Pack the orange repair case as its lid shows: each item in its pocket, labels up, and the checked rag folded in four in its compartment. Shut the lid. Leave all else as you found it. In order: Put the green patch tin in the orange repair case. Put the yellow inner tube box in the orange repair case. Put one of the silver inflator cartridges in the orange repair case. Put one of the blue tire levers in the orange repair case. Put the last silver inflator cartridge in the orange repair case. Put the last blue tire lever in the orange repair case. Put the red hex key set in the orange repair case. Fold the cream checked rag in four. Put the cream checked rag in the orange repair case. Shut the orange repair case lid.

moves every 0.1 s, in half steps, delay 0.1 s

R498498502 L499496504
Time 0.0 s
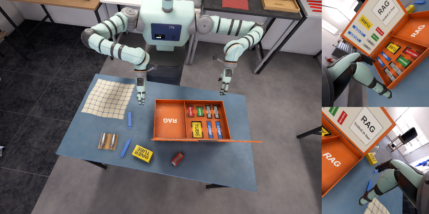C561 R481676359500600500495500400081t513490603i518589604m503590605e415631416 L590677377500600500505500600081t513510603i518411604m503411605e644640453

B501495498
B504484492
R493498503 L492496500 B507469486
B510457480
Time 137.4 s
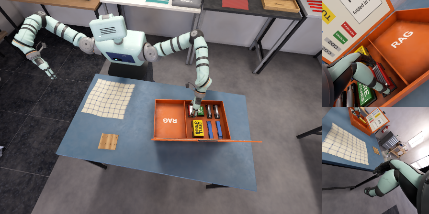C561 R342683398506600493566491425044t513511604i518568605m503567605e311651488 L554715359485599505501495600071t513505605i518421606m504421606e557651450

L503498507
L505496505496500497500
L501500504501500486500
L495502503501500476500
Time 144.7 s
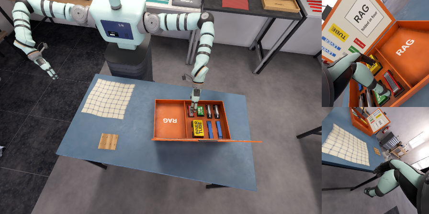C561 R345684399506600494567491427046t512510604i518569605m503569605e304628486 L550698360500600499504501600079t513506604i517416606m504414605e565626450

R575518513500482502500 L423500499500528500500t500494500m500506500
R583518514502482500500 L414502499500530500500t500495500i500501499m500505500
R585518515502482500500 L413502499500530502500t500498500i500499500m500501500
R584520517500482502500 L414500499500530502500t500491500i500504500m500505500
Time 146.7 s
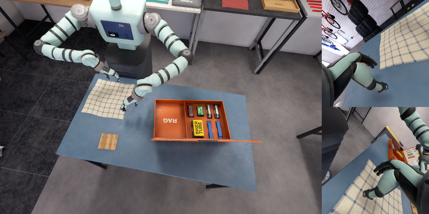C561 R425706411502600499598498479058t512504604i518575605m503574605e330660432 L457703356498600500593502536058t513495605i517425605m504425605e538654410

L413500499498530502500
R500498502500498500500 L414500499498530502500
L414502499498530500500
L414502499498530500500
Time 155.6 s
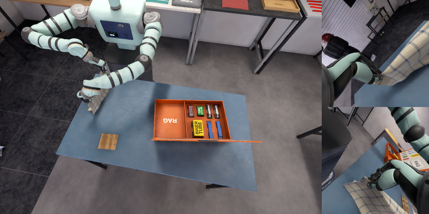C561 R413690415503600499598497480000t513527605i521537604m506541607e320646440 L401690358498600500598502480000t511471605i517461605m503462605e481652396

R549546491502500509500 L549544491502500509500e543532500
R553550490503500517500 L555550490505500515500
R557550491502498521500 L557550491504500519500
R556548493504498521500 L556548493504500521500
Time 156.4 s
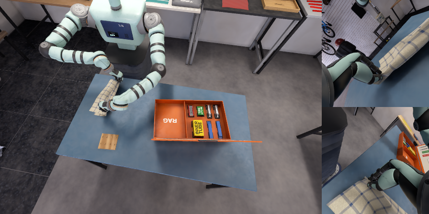C561 R435710411482598504597518482000t513527605i521537604m506541607e346654420 L423710354477597504595523481000t511471605i517461605m503462605e501669399

R553530492 L553528492
R553528492 L553528492
R548522493 L546520493
R540514496 L538510495
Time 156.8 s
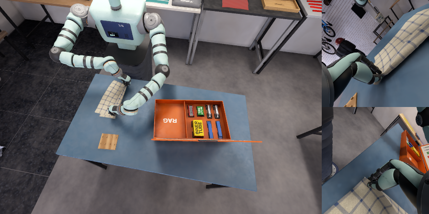C561 R446717408482598504597519482000t513527605i521537604m506541607e358659417 L434717351477597505595523481000t511471605i517461605m503462605e507673402

R521504498 L520504500
hold
R499498504
hold
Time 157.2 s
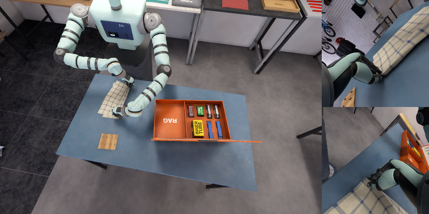C561 R450718408482598504597518482000t513527605i521537604m506541607e363661416 L438719351477597505595523481000t511471605i517461605m503462605e509674402

L500496502
hold
hold
R497498504
hold
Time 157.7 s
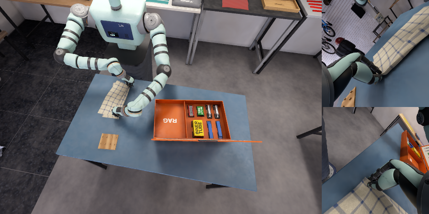C561 R450718408482598503597518482000t513527605i521537604m506541607e363661416 L438719351477597505595523481000t511471605i517461605m503462605e509674402

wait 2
Rt501519493i496495497m498493495 Lt503484494i499509496m501503498
Rt500510497i497502500m498501498 Lt502492498i500499500m500494500
Rt500500499i499514502m499512499 Lt502502500i501488501m500486501
Rt501495499i500516502m500512500 Lt502506500i502485501
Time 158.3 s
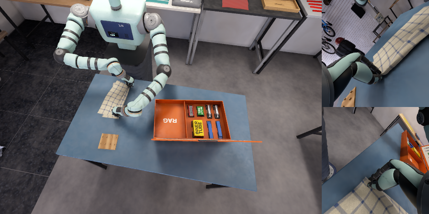C561 R450718408482598503597518482000t512528605i518539604m503541606e363661416 L438718351477597505595523481000t511471604i516460605m503461605e509674402

Rt501493500i499518501m500514500 Lt501508500i502484500m501487500
Ri499509500m500507500 Li501492500m501493500
Rt500498500i499503499 Lt500502500
Ri500499499
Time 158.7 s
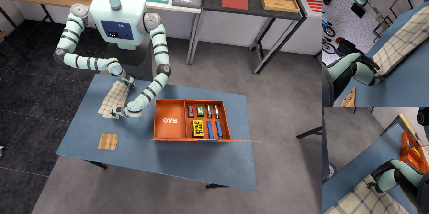C561 R450718408482598503597518482020t513523605i518557606m503555605e363661416 L438718351477597505595523481019t513477604i518444605m504446605e509674402

R506494499 L506492501
R517490495500502500500 L516486499
R523476496 L522472500500500502500
R521456496 L518456500
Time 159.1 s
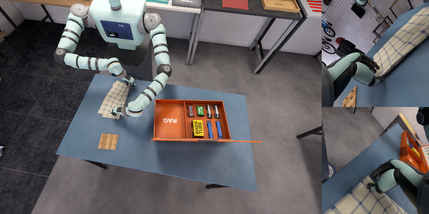C561 R452718407482598504597518481020t513523604i518556605m504556605e365661416 L440717350477597504596523481020t513477604i518444605m504444605e510674402

R515446499 L512446500e514470493
R506446501 L505446503
R496458499498506500500t500494500i500506500m500506500 L501452506500498500500t500506500i500495500m500494500
R484480491498514498500t500488500i500512500m500511500 L500460510502496498500t500511500i500489500m500489500
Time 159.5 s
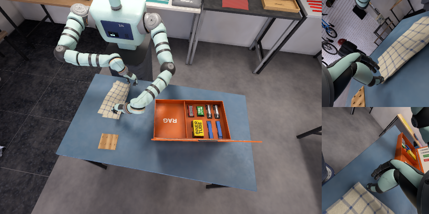C561 R456708406482598504596518481020t513523604i518556605m504556605e368654414 L443707350477597504595524481020t513477604i518444605m504444605e515668402

R471494482496526497500t500484500i500516500m500515500 L501468516503486496500t500516500i500485500m500485500
R458496473495538495500t500486500i500514500m500514500 L501480527501472494500t500515500i499486500m500486500
R451496468493546493500e451506513 L501490535504460493500
R445496467493550493500 L500494543504454493500
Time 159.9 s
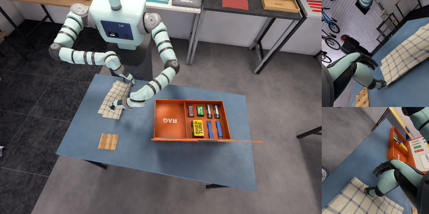C561 R450705402485599504591515462049t513509605i518571605m503570606e362651415 L444701353479598502598521493048t513491605i518430606m504430605e522665403

R442496464491552494500i500501500 L501496547504452491500
R442496462491552494500 L503498547504450491500
R444498462493554493500 L501498547504450493500
R444498462493554493500 L501496547504452493500
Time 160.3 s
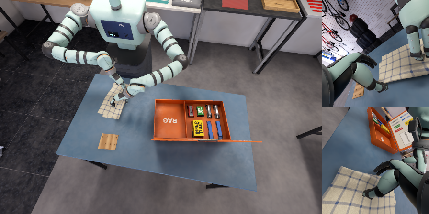C561 R438705394492600503570507429058t513504604i518575605m503575605e351652418 L444701362486599498595514530058t513496604i517426605m504426605e534659408

R446496465491550494500 L501496547506450491500
R451496468493546495500 L501496545506450491500
R460496476495538495500 L500496539504452493500
R471496482495528497500 L500500533504458493500
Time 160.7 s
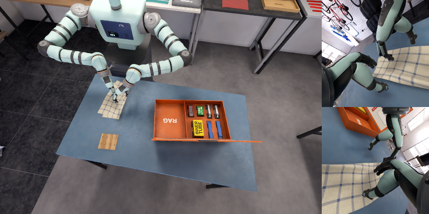C561 R427705385499600500539500408058t513504604i518575605m503575605e345652421 L445701372493600498578507562058t513496604i517426605m504426605e537654409

R484496491496516499500 L499506526501468494500
R492498498 L500516518501482496500
R498498502 L500518512
hold
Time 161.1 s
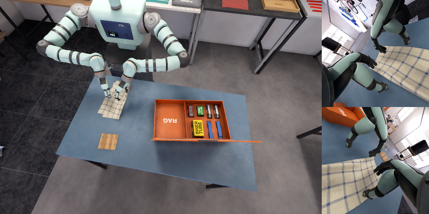C561 R423705382500600498526498403058t513504604i518575605m503575605e344652421 L445703377498600498561503579058t513496604i517426605m504426605e535656408

hold
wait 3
L498498502
hold
L498498502
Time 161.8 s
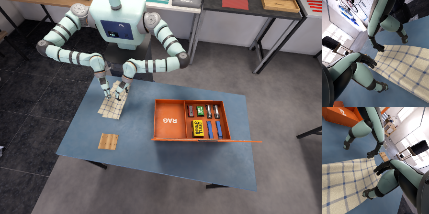C561 R423705382500600498526498403058t513504604i518575605m503575605e344652421 L445705378498600498561503579058t513496604i517426605m504426605e534656408

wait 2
R493518503500502500500 L494518501
R487540504500504500500 L487540502500502500500
R483550503498506500500 L484550501500504498500
R484550501498506500500 L484550499
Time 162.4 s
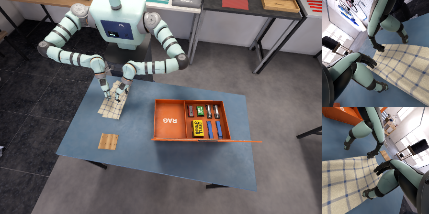C561 R422709383500600498524498403058t513504604i518575605m503575605e343655422 L444709378498600498561503579058t513496604i517426605m504426605e533660407

R487542502 L490540500498502500500
R495530503 L495530503
R499514504 L499514504
hold
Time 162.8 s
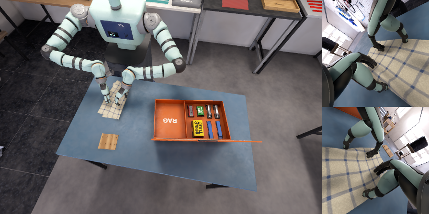C561 R419719382500600497522497402058t513504604i518575605m503575605e342662424 L441719377499600498563502578058t513496604i517426605m504426605e530667408

hold
hold
R500500502 L498498502
R500502502 L498502502
Rt500505500i500494500m500495500 L500502502t500494500i500504500m500505500
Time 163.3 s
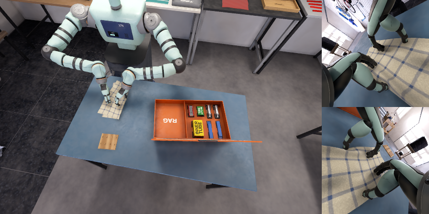C561 R419720382500600497522497402058t513504604i518575605m503575605e342663424 L441720377499600498563503578058t513496604i517426605m504426605e530667408

L500502502
R500502502t500505500m500495500 L500504500i500504500m500505500
R500504502t500505500i500495500m500495500 L500504500t500495500i501504500m500505500
Rt500505500i500495500m500495500 Li501505500m500505500
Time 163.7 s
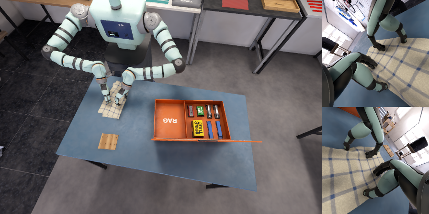C561 R419720383500600497522497402051t512507604i518569605m504571605e342663425 L441720378499600498563502578052t512494604i517429605m504430605e530668408

R498506500t501505500i500495500m500495500 Lt500494500m500505500
Rt501505500i500495500m500495500 Li500505500m500505500
Rt501506500i500495500m500494500 L502506500i500505500m499505500
R500504500i500495500 Lt501494500i500505500m499505500
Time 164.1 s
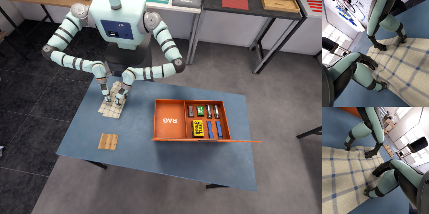C561 R419720383500600497522497402045t512508604i518564605m504567606e342663424 L441720378499600498563502578046t512493604i518434606m504434605e530668408

Ri500495500m500494499 Li500506500m499505500
Rt501505500i500495500m500494499 Lt501494500i500506500m500505500
Rt501506500i500495500 L502504500500500500500i499506500m500505500
Ri500495500m500496500 Lt500494501i499507500m500505500
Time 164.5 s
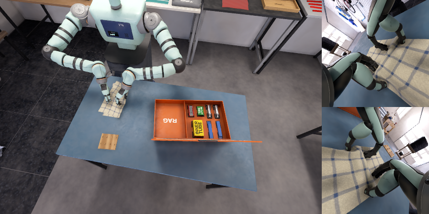C561 R419720383500600497522497402037t512510604i518558605m504561605e342663424 L441720378499600498563503578040t512491604i518438606m503438605e530668408

Ri500494500m499496501 Lt500495500i499507499m500505499
R498506502t500505500i500493499m499496500 L502506500t500495500i500508499m500506500
Rt500505500i500493499m500495500 Lt500494500i500508499m500505500
Rt500505500i500498499m500495500 Lt500494500m500505500
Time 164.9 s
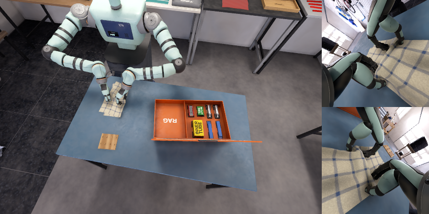C561 R419720383500600497522497402029t513514604i518555606m503557605e342663424 L441720378498600498563502578031t512488605i518444606m503444605e530668408

Rt500505500m500495500 Lt500494500i500505500m500505500
R498504500t500505500m500495500 Lt500493500i500505500m500505500
Rt500506500m500495500 Lt500493500i500505500m500505500
R498506500t500506500i500501500m500495500 Lt500492500i500506500m500506500
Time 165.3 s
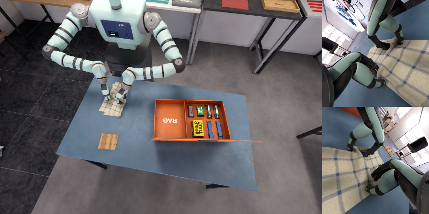C561 R419720383500600497522497402023t512517604i518553605m503551605e342663424 L441720378499600498563502578023t512485605i518450606m504449606e530667408

Rt501506500m500495500 Lt501492500i500507500m500506500
Rt501506500m500494500 Lt501491499i500507499m500506499
Rt501507500i500501501m500494500 Lt500492499i499508498m500506499
Rt500507500m500499500 L502506502t500492500i499507498m500501500
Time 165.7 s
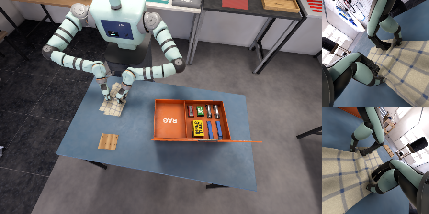C561 R419720383500600497522497402017t512521605i518553605m503547606e342663424 L441720377498600498563503578011t512479605i519455606m503454606e530667408

R498506502t500506499 Lt501493498i499505498m500501499
Rt500507500 Lt501487496i499508496m500503498
Rt500507500 Lt502481494i498511495m500507497
Lt502481494i499510495
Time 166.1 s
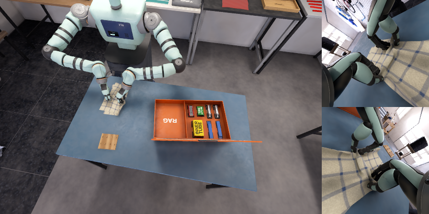C561 R419720383500600497522497402012t512526605i518554606m503546606e342663424 L441720378499600498563502578003t512475604i518461604m503458605e530668408

Rt501507498i499493499m500496499 L500506500
R498506500t502513495i499488497m500493498
Rt502518493i499486496m500492497 Li500510496m501505498
hold
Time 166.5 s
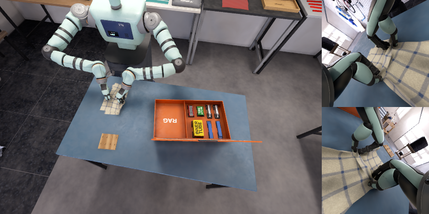C561 R419720383500600497522497402003t513531604i518550605m503544605e342663424 L441720378499600498563502578001t511474604i515462604m503460604e529668408

hold
R498506500
Rm501494498
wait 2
Ri500492496m501494497
R498496502 L502496498
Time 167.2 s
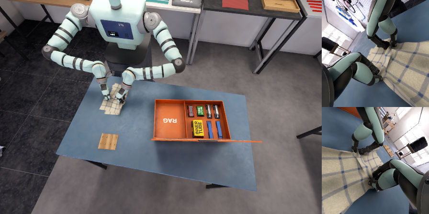C561 R419720383500600497522497402000t513532604i518547605m503542605e342663424 L441720378499600498563502578000t511474604i516461604m503461604e530668408

R498476502i499492497 L502478498
R500448500 L502448500
R500422502 L504422503t503482494
R499408504 L501406504
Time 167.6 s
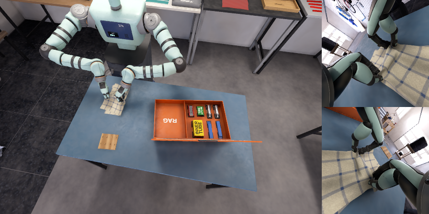C561 R419713382500600497522497402000t514533604i517547605m504542605e342660424 L441713377499600498563502578000t511473604i516461604m503460605e530664407

R499400504 L499400504
R498396502 L500398502
R498396500 L500396500
R500402500 L500400500
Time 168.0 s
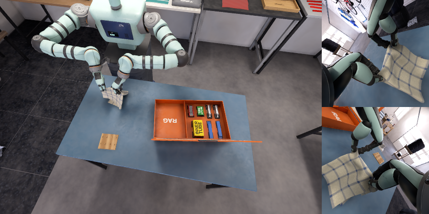C561 R419691382500600497522497402000t514533604i517547605m504542605e340646423 L442691377498600498563503578000t511473604i516461604m503460605e531651405

R500410502 L502410502
R498424502 L502424502
R500444502 L500444502
R500466502 L500466502
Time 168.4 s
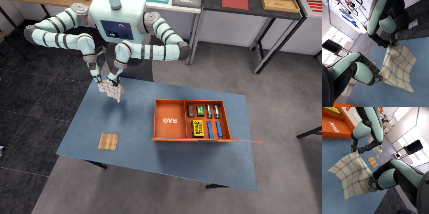C561 R419673382500600497522497402000t514533604i517547605m504542605e340633423 L442674377498600498563503578000t511473604i516461604m503460605e531638405

R498484502 L500484502
hold
hold
hold
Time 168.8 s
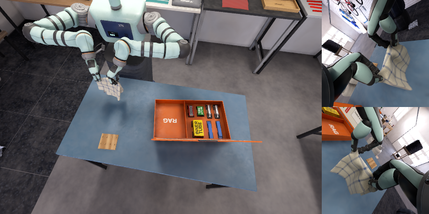C561 R419671382500600497522497402000t514533604i517547605m504542605e340630424 L442671377499600498563502578000t511473604i516461604m503460605e531636405

hold
hold
hold
hold
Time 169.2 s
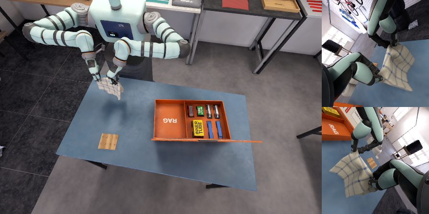C561 R419671382500600497522497402000t514533604i517547605m504542605e340630424 L442671377499600498563503578000t511473604i516461604m503460605e531636405

hold
hold
hold
hold
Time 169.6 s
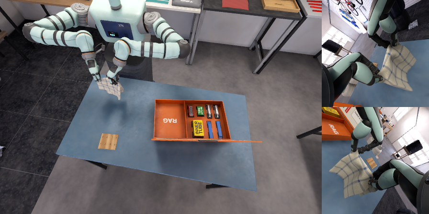C561 R419671382500600497522497402000t514533604i517547605m504542605e340630424 L442671377499600498563502578000t511473604i516461604m503460605e531636405

hold
hold
hold
B500502500
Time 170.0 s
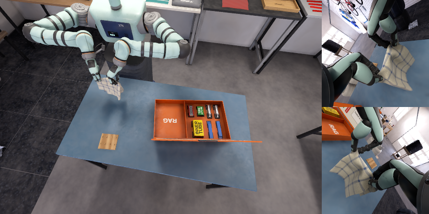C561 R419671382500600497522497402000t514533604i517547605m504542605e340630424 L442671377499600498563502578000t511473604i516461604m503460605e531636405

B499509500
B498519500
R508496502500500500500 B497530500
B496539499
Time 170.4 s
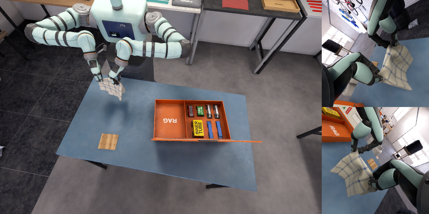C561 R423671382501600497522497402000t514533604i517547605m504542605e345630423 L446671377499600498563502578000t511473604i516461604m503460605e535636405

B496547499
B495554500
R500498502 B494560500
B494564499
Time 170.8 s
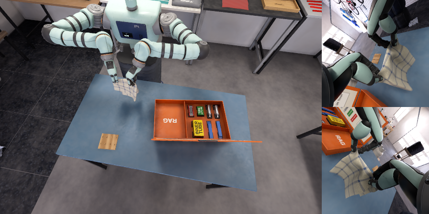C561 R446671380501600497522497402000t514533604i517547605m504542605e365630422 L469671375499600498563502578000t511473604i516461604m503460605e555636403

B494565499
B494566499
B494566499
B494563500
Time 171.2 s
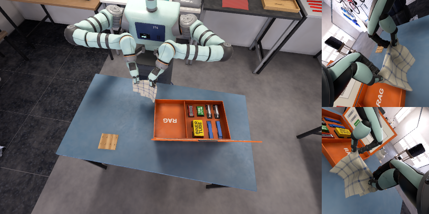C561 R475671379501600497521497402000t514533604i517547605m504542605e393630421 L498671374499600498563503578000t511473604i516461604m503460605e583636401

B494558500
B495553499
B496546499
B497537500
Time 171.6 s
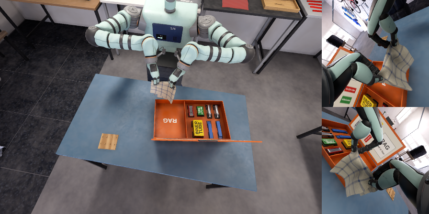C561 R500671377500600497521497402000t514533604i517547605m504542605e419630419 L523671372498600498563503577000t511473604i516461604m503460605e609636399

B497528500
B498518500
hold
hold
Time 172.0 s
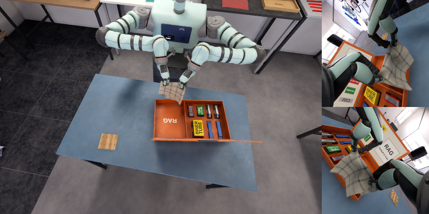C561 R511671376500600497521497402000t514533604i517547605m504542605e431630419 L534671371498600498563503577000t511473604i516461604m503460605e622636398

hold
hold
hold
hold
